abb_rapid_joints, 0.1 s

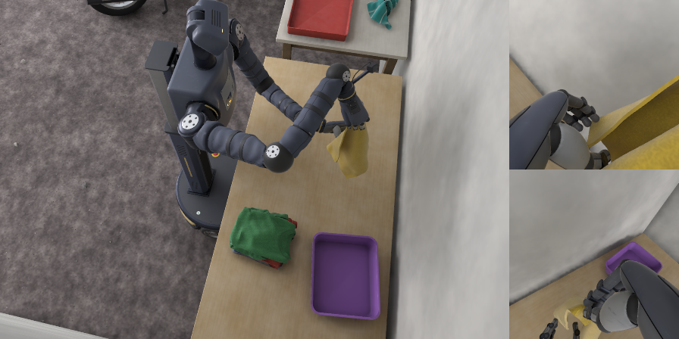R joints 108 22 -81 85 72 -104 123, 613 -77 1223, 22 34 -91, 54 -82 -17, 0, tips 15 37 125, 21 50 125, 3 52 126, -13 47 122, -27 49 110. L joints 23 5 -44 99 -39 -51 138, 628 -33 997, 72 -68 -17, -69 -73 0, 43, tips 15 -18 124, 21 -76 126, 4 -77 125, -13 -77 122, -28 -79 109. Torso joints 720. Base. Camera 441 -902 2382, -11 44 -89, 98 20 -2
T_ROB_R: MoveAbsJ [108.2,21.8,-81.3,85.1,71.5,-104.1,123.1], vmax, fine, tool0;
T_ROB_R: g_MoveTo 0.0;
T_ROB_R: Set_thumb [14.6,37.0,124.9];
T_ROB_R: Set_index [21.0,49.5,125.4];
T_ROB_R: Set_middle [3.5,51.7,126.1];
T_ROB_R: Set_ring [-12.8,47.4,121.8];
T_ROB_R: Set_little [-27.2,48.8,109.7];
T_ROB_L: MoveAbsJ [22.8,5.0,-43.7,98.7,-38.9,-50.5,138.4], vmax, fine, tool0;
T_ROB_L: g_MoveTo 43.2;
T_ROB_L: Set_thumb [15.4,-18.3,124.4];
T_ROB_L: Set_index [21.1,-76.0,125.6];
T_ROB_L: Set_middle [3.9,-77.1,124.9];
T_ROB_L: Set_ring [-12.7,-76.7,121.9];
T_ROB_L: Set_little [-27.6,-79.4,109.4];
Set_torso [719.8];
Set_base [0.0,0.0,0.0];

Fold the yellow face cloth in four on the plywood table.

T_ROB_R: Set_thumb [19.4,74.2,105.3];
T_ROB_R: Set_index [18.8,28.6,115.0];
T_ROB_R: Set_middle [4.8,40.3,120.0];
T_ROB_R: Set_ring [-12.8,48.0,121.7];
T_ROB_R: Set_little [-27.1,49.7,109.6];
T_ROB_L: MoveAbsJ [23.3,5.0,-43.4,97.9,-38.6,-50.0,138.4], vmax, fine, tool0;
T_ROB_L: g_MoveTo 36.3;
T_ROB_L: Set_thumb [15.4,-21.3,124.4];
T_ROB_L: Set_index [21.1,-70.0,125.6];
T_ROB_L: Set_middle [3.9,-73.1,124.9];
T_ROB_L: Set_ring [-12.7,-70.6,121.9];
T_ROB_L: Set_little [-27.6,-75.4,109.4];
